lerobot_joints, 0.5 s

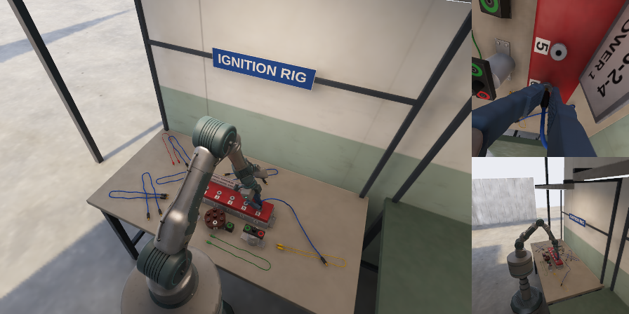R joints 26 41 114 -50 29 132, 453 -306 115, -9 -37 -93, 93 -37 6, 12. Torso joints 266. Base. Camera -274 -226 1179, 70 4 -71, 7 -100 2
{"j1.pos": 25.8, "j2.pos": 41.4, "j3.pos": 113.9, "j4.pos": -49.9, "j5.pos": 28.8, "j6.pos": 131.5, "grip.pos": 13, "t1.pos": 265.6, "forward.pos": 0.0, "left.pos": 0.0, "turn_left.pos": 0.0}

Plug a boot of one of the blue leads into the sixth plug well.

{"j1.pos": 25.8, "j2.pos": 41.7, "j3.pos": 113.8, "j4.pos": -50.4, "j5.pos": 28.6, "j6.pos": 132.0, "grip.pos": 0, "t1.pos": 265.5, "forward.pos": 0.0, "left.pos": 0.0, "turn_left.pos": 0.0}
